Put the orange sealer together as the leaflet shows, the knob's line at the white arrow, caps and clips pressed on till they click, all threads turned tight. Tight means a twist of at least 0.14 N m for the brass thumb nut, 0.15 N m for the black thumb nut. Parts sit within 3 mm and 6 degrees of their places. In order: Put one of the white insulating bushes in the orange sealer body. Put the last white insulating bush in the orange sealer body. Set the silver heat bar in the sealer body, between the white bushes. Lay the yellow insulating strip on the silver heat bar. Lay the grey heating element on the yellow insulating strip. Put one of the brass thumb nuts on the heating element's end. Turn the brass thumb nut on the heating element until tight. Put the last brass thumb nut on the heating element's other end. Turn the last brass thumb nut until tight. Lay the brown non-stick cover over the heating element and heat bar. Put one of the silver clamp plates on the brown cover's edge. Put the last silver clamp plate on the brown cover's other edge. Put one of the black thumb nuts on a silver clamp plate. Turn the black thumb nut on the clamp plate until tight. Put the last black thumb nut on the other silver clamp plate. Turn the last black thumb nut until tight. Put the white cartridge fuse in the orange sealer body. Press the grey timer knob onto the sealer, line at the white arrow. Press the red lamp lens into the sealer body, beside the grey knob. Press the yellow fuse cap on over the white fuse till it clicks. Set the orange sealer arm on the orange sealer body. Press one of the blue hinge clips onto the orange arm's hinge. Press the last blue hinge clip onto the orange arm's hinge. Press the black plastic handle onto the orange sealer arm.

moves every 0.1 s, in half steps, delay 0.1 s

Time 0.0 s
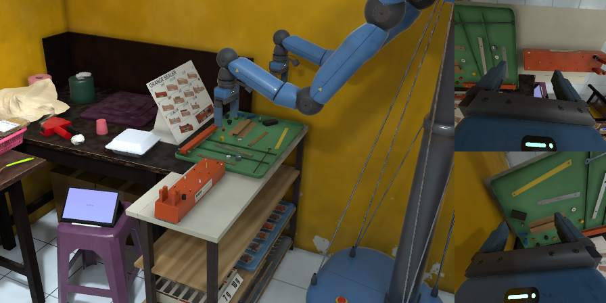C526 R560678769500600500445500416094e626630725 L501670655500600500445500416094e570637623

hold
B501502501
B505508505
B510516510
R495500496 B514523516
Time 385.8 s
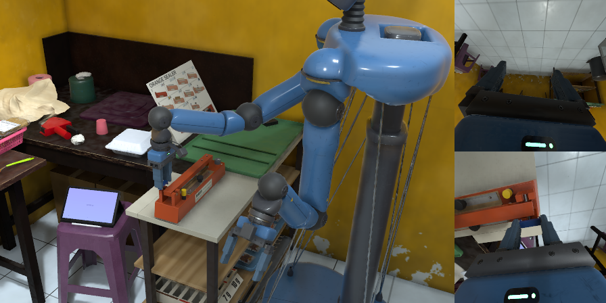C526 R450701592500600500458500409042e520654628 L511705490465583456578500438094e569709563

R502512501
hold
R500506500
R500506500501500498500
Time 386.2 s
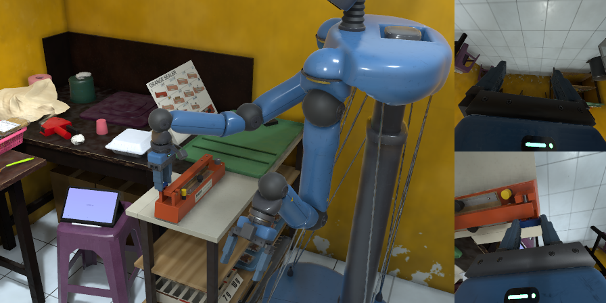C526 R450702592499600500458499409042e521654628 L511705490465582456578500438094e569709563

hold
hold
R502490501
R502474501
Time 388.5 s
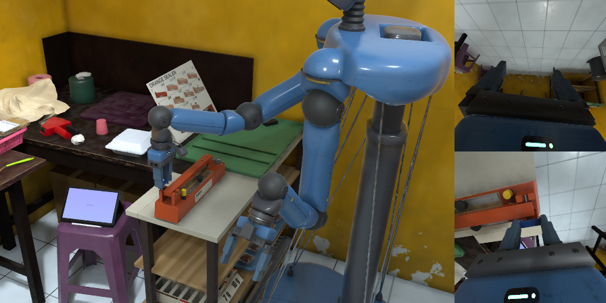C526 R450700592500600500457500410042e520654628 L511705490465583456578500438094e569709563

R500510500
R500510500
R500508500
hold
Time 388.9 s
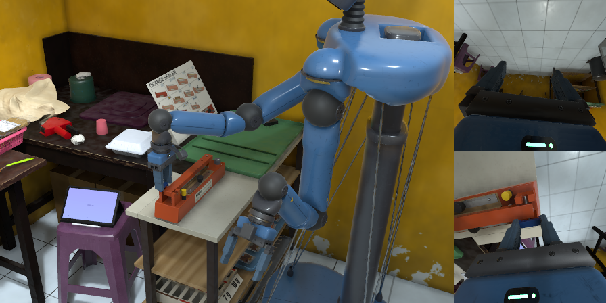C526 R450702592500600500457500410042e521654628 L511705490465583456578500438094e569709563

hold
R499490502
R499474502
R500468500
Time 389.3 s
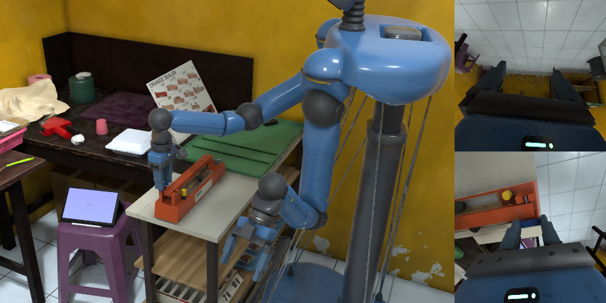C526 R450701592500600500457500410042e520654628 L511705490465583456578500438094e569709563

R502474501
R502488501
R502504501
R500510500
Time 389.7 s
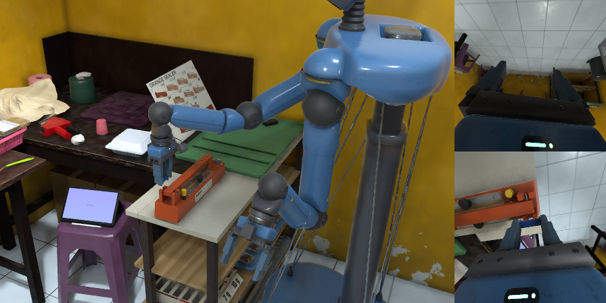C526 R450697592500600500457500410042e520653628 L511705490465583456578500438094e569709563

R500510500
R500506500
R500504500
R500502500
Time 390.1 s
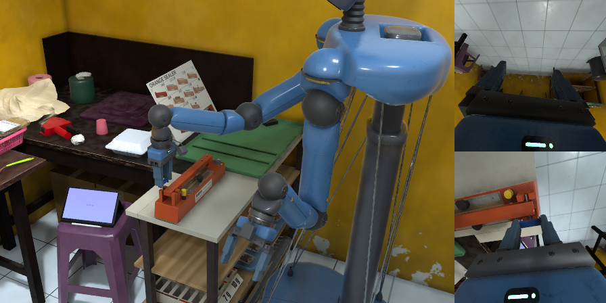C526 R450699592500600500457500410042e520653628 L511705490465583456578500438094e569709563

hold
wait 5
R499506502
R501510503
R501512503
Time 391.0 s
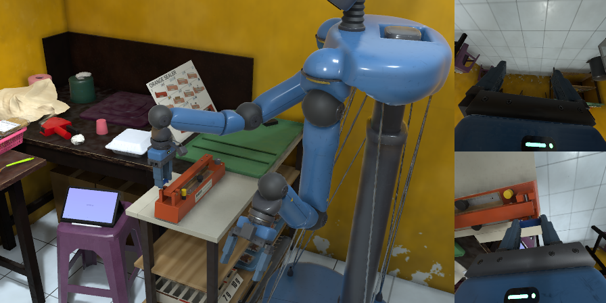C526 R450699592500600500457500410042e520654628 L511705490465583456578500438094e569709563

R500510500499500502500
R500510500
R500510500
R500506500
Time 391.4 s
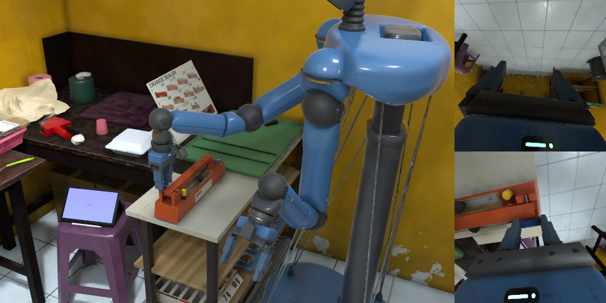C526 R450702592499600500457500410042e521655628 L511705490465583456578500438094e569709563

hold
hold
R500490500
R501474498
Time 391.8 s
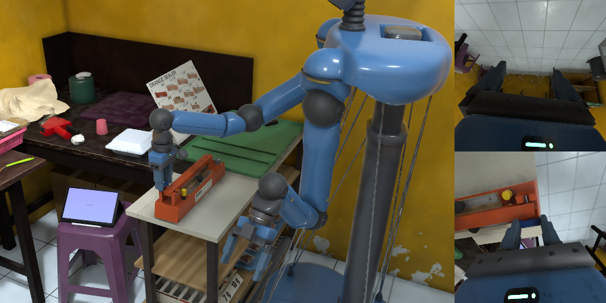C526 R450702592499600500457499410042e521655629 L511705491465582456578500438094e569709563

R501468498
R500474500
R500490500
R500504500
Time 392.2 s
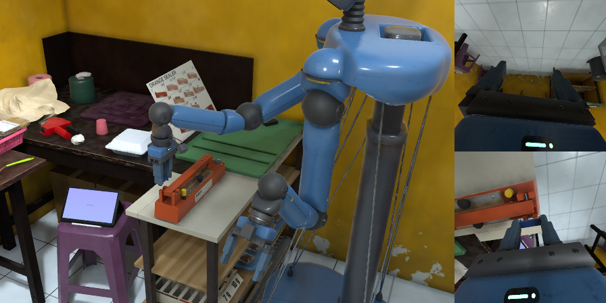C526 R450696592499600500457499410042e520654628 L511705490465583456578500438094e569709563

R500512500
R500510500
R502506501
R502504501
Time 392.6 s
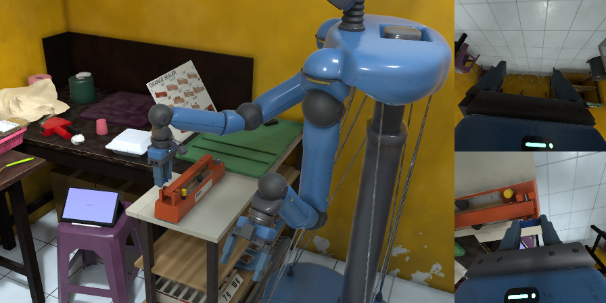C526 R450698592499600500457500410042e520654628 L511705490465583456578500438094e569709563

hold
R500502500
hold
hold
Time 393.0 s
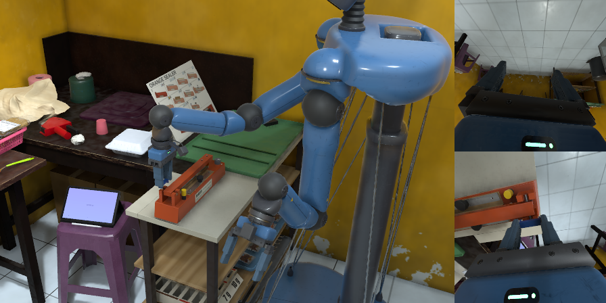C526 R450699592499600500457500410042e521654628 L511705490465583456578500438094e569709563

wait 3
R500502500501498498500
R498506499
R498510499
R500512500
